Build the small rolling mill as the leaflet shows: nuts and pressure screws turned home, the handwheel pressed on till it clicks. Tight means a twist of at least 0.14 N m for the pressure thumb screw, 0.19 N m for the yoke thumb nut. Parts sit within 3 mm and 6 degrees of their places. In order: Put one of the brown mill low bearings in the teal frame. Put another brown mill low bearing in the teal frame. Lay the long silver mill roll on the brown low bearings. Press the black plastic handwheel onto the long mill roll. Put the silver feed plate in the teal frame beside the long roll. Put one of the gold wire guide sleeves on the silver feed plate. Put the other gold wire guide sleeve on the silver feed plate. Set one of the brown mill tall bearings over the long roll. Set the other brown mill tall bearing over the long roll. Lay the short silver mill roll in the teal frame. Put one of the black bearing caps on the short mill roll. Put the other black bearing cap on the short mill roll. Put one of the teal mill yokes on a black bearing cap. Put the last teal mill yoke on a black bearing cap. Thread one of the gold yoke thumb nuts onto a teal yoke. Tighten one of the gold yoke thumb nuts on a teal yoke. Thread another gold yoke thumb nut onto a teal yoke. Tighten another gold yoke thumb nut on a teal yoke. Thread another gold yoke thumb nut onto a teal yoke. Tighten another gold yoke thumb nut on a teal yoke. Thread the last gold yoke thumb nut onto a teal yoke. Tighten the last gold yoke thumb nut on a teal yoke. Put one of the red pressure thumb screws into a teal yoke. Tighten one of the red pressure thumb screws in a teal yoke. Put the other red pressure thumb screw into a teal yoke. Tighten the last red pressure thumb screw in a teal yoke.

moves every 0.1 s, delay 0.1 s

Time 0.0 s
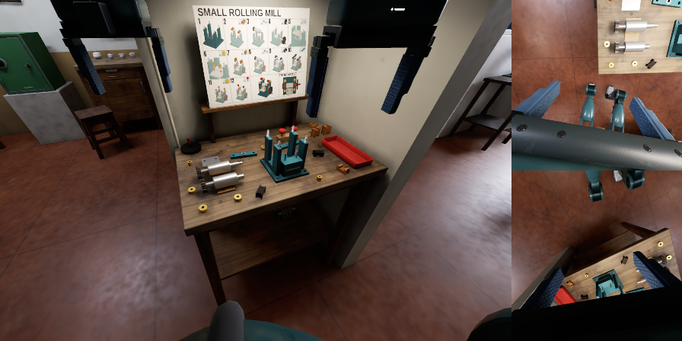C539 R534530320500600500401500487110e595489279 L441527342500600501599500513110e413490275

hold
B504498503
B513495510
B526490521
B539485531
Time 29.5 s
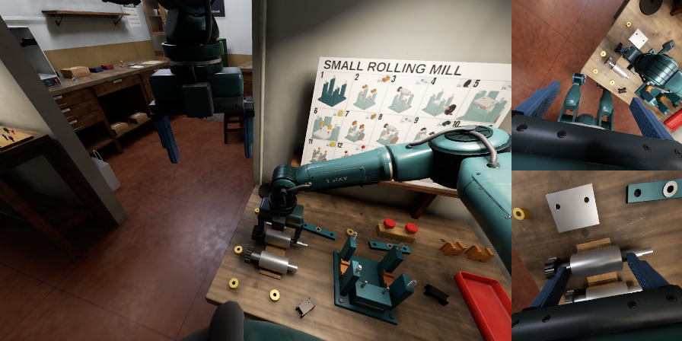C539 R515630332500600500596500472092e581544314 L480547318500600501599499513110e421483271

hold
R500500500500500500460
R500500500500500500460
R500500500500500500460
R500500500500500500460
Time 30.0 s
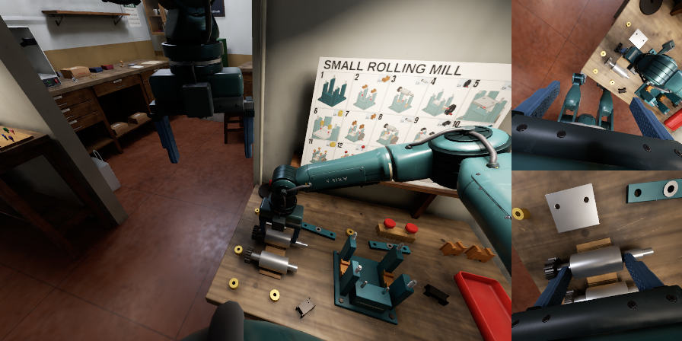C539 R515630332500600500596500472080e581544314 L480547318500600501599499513110e421483271

R500500500500500500490
R500500500500500500490
R500494500500500500490
R500483500
R500466500
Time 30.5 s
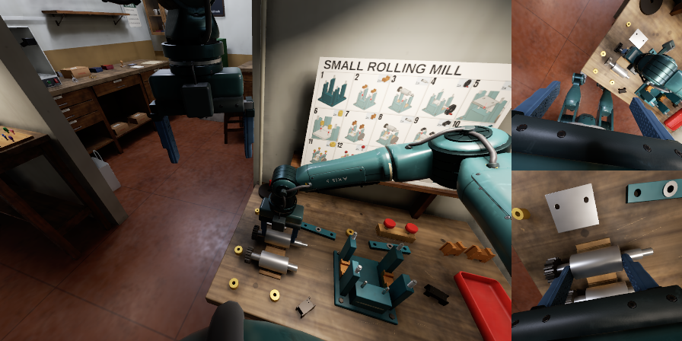C539 R515630332500600499596500472076e581544314 L480547318500600501599499513110e421483271

R501450499
R506440496
R513440493e521469487
R522445488e525473483
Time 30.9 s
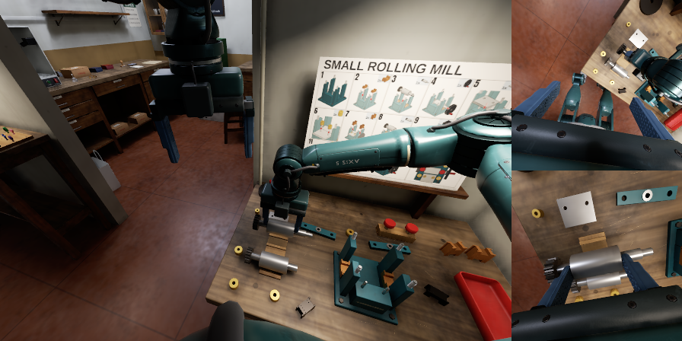C539 R516613331500600499596500472076e586536311 L480547318500600501599499513110e421483271

R529452484e531478478
R535459481e536484473
R540465478e539490468
R543473476e541497464
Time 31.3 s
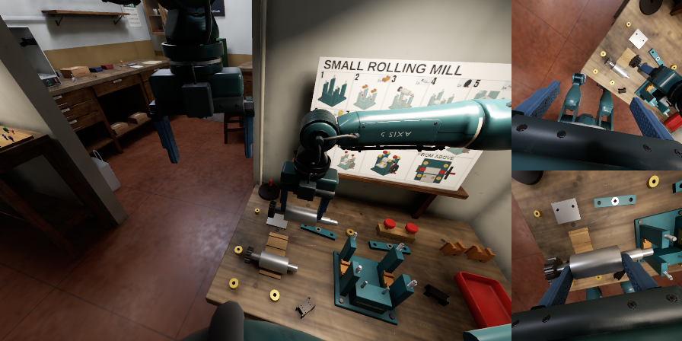C539 R528593325500600500596500472076e599527303 L480547318501600501599499513110e421483271

R546479475e540503460
R548487474e540509455
R549494473e539516450
R547505474e534521449
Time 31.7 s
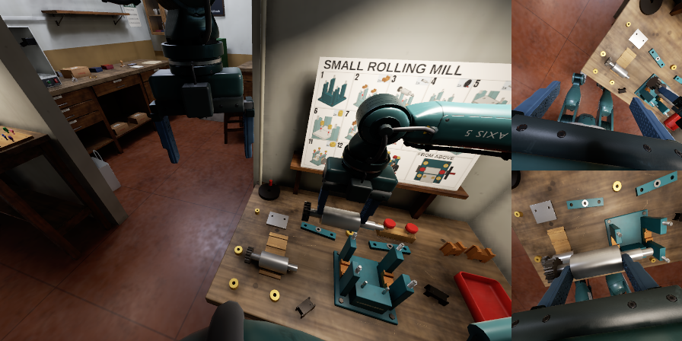C539 R547586315500600500596500472076e616528286 L480547318500600501599499513110e421483271

R544516476
R535530480
R523541487
R512545493
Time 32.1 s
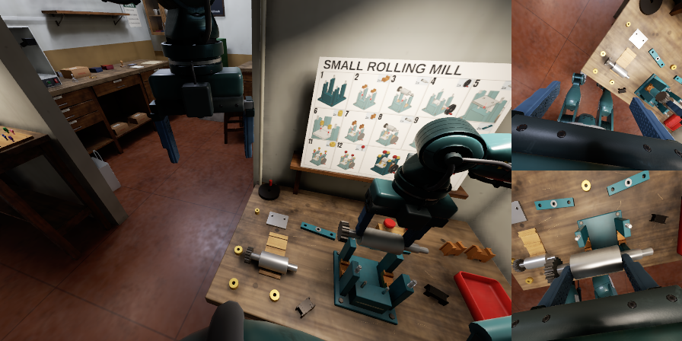C539 R564593306500600500596500472076e628538266 L480547318500600501599499513110e421483271

R504541497
R500532499
R499521500
R500511500
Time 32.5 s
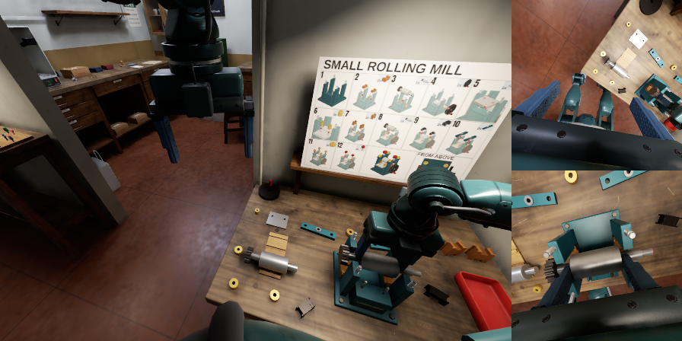C539 R567611304500600500596500472076e629542263 L480547318500600501599499513110e421483271

hold
R499498500
hold
hold
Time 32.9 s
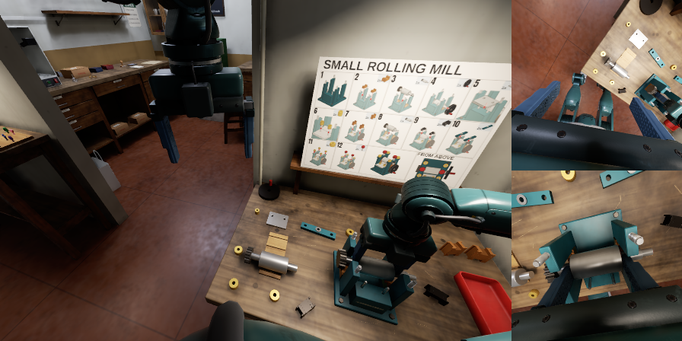C539 R567615304500600500596500472076e629543264 L480547318500600501599499513110e421483271

R500496499
hold
R499497500
R499499500
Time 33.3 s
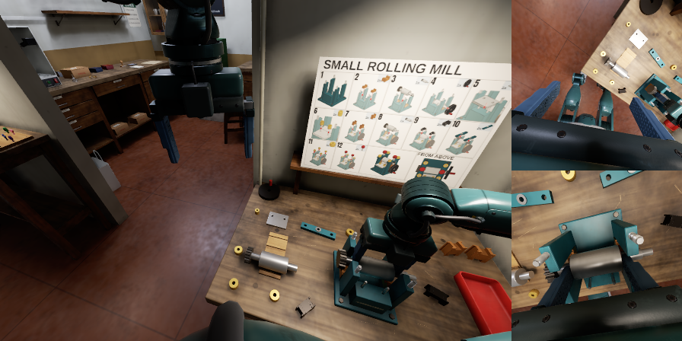C539 R567615304500600500596500472076e629543264 L480547318500600501599499513110e421483271

R499501500
R500502499
R500502499
R500502499
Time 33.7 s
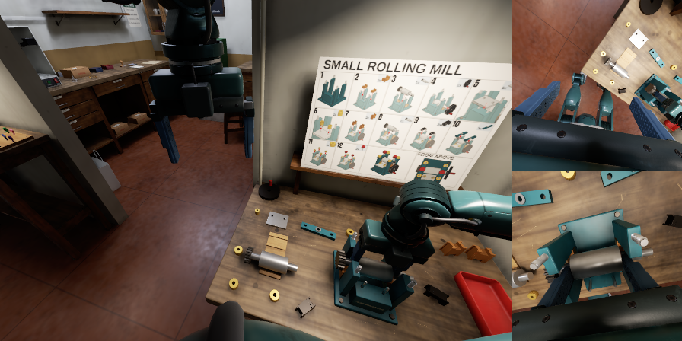C539 R567617304500600500596500472076e629543264 L480547318500600501599499513110e421483271

R499502500
R499503500
R500503500
R500502500
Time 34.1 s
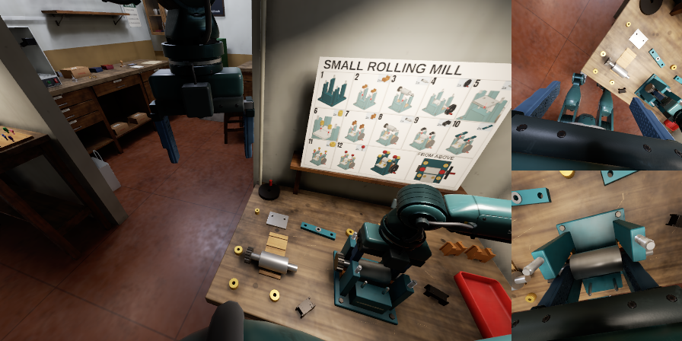C539 R567619304500600500596500472076e628543265 L480547318500600501599499513110e421483271

R500502500
R499502500
R499503499
R500502500
